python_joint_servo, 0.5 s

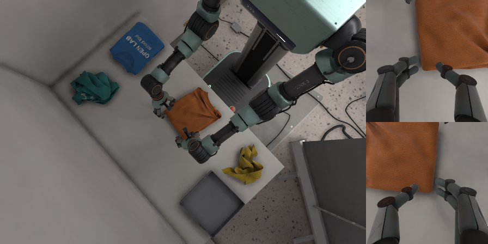R joints 19 -7 64 15 -79 -2, 539 -116 59, 6 38 -92, 100 1 7, 34, tips 0 -26 146, 12 25 147, -12 25 146. L joints 32 -8 43 18 -76 -18, 560 39 61, -5 -39 -92, -96 29 -7, 34, tips 0 26 146, 12 -25 147, -12 -25 147. Torso joints 890. Base. Camera 615 73 1322, -7 -7 -99, -73 68 0
right.servo_j([0.337, -0.117, 1.115, 0.264, -1.378, -0.037])
right.gripper.move(0.034)
right.move_thumb(0.000, -0.026, 0.146)
right.move_index(0.012, 0.025, 0.147)
right.move_middle(-0.012, 0.025, 0.146)
left.servo_j([0.558, -0.143, 0.745, 0.318, -1.327, -0.314])
left.gripper.move(0.034)
left.move_thumb(0.000, 0.026, 0.146)
left.move_index(0.012, -0.025, 0.147)
left.move_middle(-0.012, -0.025, 0.147)
torso.move(0.890)
base.move(0.000, 0.000, 0.000)

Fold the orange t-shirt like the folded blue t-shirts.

right.servo_j([0.353, -0.120, 1.086, 0.250, -1.369, -0.035])
right.move_index(0.012, 0.024, 0.147)
left.servo_j([0.584, -0.148, 0.695, 0.302, -1.306, -0.310])
